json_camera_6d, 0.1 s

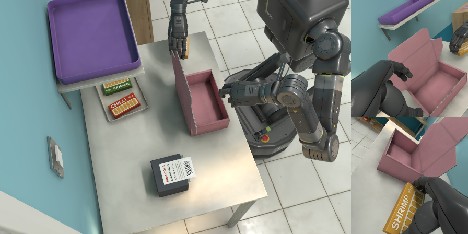R 27 -297 1445, 1 54 84, -2 84 -54, 96, tips 16 -14 121, 21 112 120, 4 111 123, -13 110 120, -28 105 101. L 199 -72 1140, -12 17 98, 98 17 9, 67, tips 15 -6 124, 24 -88 126, 6 -88 125, -10 -40 66, -22 -39 60. Base. Camera 1249, -2 -44 -90
{"right": {"position": [0.027, -0.297, 1.445], "rotation": [1.000, 0.007, -0.019, -0.017, 0.843, -0.538], "gripper": 0.096, "thumb": [0.016, -0.014, 0.121], "index": [0.021, 0.112, 0.120], "middle": [0.004, 0.111, 0.123], "ring": [-0.013, 0.110, 0.120], "little": [-0.028, 0.105, 0.101]}, "left": {"position": [0.199, -0.072, 1.140], "rotation": [0.149, -0.972, 0.184, 0.982, 0.168, 0.089], "gripper": 0.067, "thumb": [0.015, -0.006, 0.124], "index": [0.024, -0.088, 0.126], "middle": [0.006, -0.088, 0.125], "ring": [-0.010, -0.040, 0.066], "little": [-0.022, -0.039, 0.060]}, "base": [0.000, 0.000, 0.000]}

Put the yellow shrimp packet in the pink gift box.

{"right": {"position": [0.062, -0.292, 1.395], "rotation": [1.000, 0.007, -0.020, -0.018, 0.819, -0.574], "gripper": 0.096, "thumb": [0.014, -0.007, 0.123], "index": [0.021, 0.109, 0.121], "middle": [0.004, 0.106, 0.124], "ring": [-0.013, 0.106, 0.121], "little": [-0.028, 0.106, 0.102]}, "left": {"position": [0.199, -0.072, 1.140], "rotation": [0.149, -0.972, 0.184, 0.982, 0.167, 0.089], "gripper": 0.067, "thumb": [0.015, -0.005, 0.124], "index": [0.024, -0.088, 0.126], "middle": [0.006, -0.088, 0.125], "ring": [-0.009, -0.040, 0.066], "little": [-0.021, -0.039, 0.060]}, "base": [0.000, 0.000, 0.000]}
